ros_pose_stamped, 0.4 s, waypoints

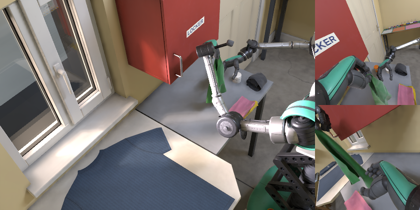R 542 -69 940, -37 82 -43, 91 41 0, 41, tips 15 20 124, 21 75 125, 4 76 125, -12 76 121, -27 79 109. L 552 33 1145, -11 -35 -93, -64 74 -20, 0, tips 15 -42 122, 21 -55 125, 4 -56 124, -12 -52 122, -28 -54 109. Base. Camera -88 1105 2169, 48 -48 -73, -77 -63 -9
right_pose: {position: {x: 0.5417, y: -0.0687, z: 0.9405}, orientation: {x: -0.461, y: -0.709, z: -0.290, w: 0.447}}
right_gripper: {position: 0.0408}
right_thumb: {thumb_x: 0.0154, thumb_y: 0.0199, thumb_z: 0.1242}
right_index: {index_x: 0.0210, index_y: 0.0754, index_z: 0.1249}
right_middle: {middle_x: 0.0038, middle_y: 0.0761, middle_z: 0.1251}
right_ring: {ring_x: -0.0123, ring_y: 0.0764, ring_z: 0.1213}
right_little: {little_x: -0.0272, little_y: 0.0786, little_z: 0.1092}
left_pose: {position: {x: 0.5523, y: 0.0331, z: 1.1445}, orientation: {x: 0.326, y: -0.927, z: 0.150, w: 0.112}}
left_gripper: {position: 0.0000}
left_thumb: {thumb_x: 0.0148, thumb_y: -0.0422, thumb_z: 0.1220}
left_index: {index_x: 0.0210, index_y: -0.0552, index_z: 0.1247}
left_middle: {middle_x: 0.0040, middle_y: -0.0559, middle_z: 0.1239}
left_ring: {ring_x: -0.0124, ring_y: -0.0522, ring_z: 0.1216}
left_little: {little_x: -0.0280, little_y: -0.0538, little_z: 0.1094}
base: {forward: 0.0000, left: 0.0000, turn_left: 0.000}

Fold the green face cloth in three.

right_pose: {position: {x: 0.5436, y: -0.0483, z: 0.9368}, orientation: {x: -0.392, y: -0.694, z: -0.294, w: 0.528}}
right_gripper: {position: 0.0359}
right_thumb: {thumb_x: 0.0153, thumb_y: 0.0255, thumb_z: 0.1239}
right_index: {index_x: 0.0210, index_y: 0.0727, index_z: 0.1250}
right_middle: {middle_x: 0.0038, middle_y: 0.0743, middle_z: 0.1252}
right_ring: {ring_x: -0.0123, ring_y: 0.0737, ring_z: 0.1213}
right_little: {little_x: -0.0272, little_y: 0.0756, little_z: 0.1092}
left_pose: {position: {x: 0.5525, y: 0.0333, z: 1.1445}, orientation: {x: 0.327, y: -0.926, z: 0.149, w: 0.113}}
left_thumb: {thumb_x: 0.0164, thumb_y: -0.0448, thumb_z: 0.1210}
left_index: {index_x: 0.0208, index_y: -0.0527, index_z: 0.1230}
left_middle: {middle_x: 0.0040, middle_y: -0.0557, middle_z: 0.1238}
left_ring: {ring_x: -0.0125, ring_y: -0.0521, ring_z: 0.1216}
left_little: {little_x: -0.0280, little_y: -0.0537, little_z: 0.1094}
base: {forward: -0.0002, left: 0.0000, turn_left: 0.000}
